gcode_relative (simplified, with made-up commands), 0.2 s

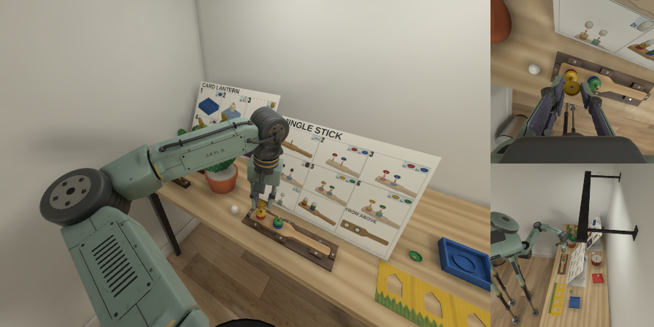R 625 -50 99, 0 0 -100, -26 -97 0, 29. Base. Camera 242 1 545, 78 0 -62, 0 -100 0

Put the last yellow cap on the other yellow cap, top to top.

G91 G1 X1.5 Y1.9 Z-7.5 A0.0 B0.0 C0.0 S19.9
